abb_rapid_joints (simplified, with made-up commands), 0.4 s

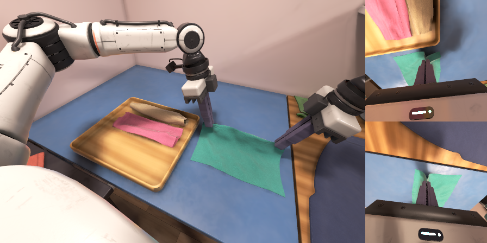R joints 99 26 -93 80 108 -78 -44, 529 -47 60, 1 31 -95, -99 -12 -5, 2. L joints 107 46 -102 96 109 -73 -36, 503 166 59, 8 -28 -96, 99 12 5, 2. Torso joints 202. Base. Head 32 42. Camera 141 44 398, 63 39 -67, 53 -85 0
T_ROB_R: MoveAbsJ [98.9,25.7,-92.7,79.8,107.8,-77.8,-44.0], v10, fine, tool0;
T_ROB_R: g_MoveTo 2.4;
T_ROB_L: MoveAbsJ [106.8,46.4,-102.1,96.5,109.1,-73.4,-35.8], v10, fine, tool0;
T_ROB_L: g_MoveTo 2.2;
Set_torso [201.7];
Set_base [0.0,0.0,0.0];
Set_head [32.0,42.0];

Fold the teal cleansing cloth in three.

T_ROB_R: MoveAbsJ [101.7,31.8,-93.1,93.1,106.1,-74.6,-37.7], v150, fine, tool0;
T_ROB_R: g_MoveTo 3.1;
T_ROB_L: MoveAbsJ [109.7,51.0,-101.4,107.8,105.8,-72.3,-29.1], v150, fine, tool0;
T_ROB_L: g_MoveTo 3.0;
Set_torso [202.6];
Set_head [32.1,42.0];
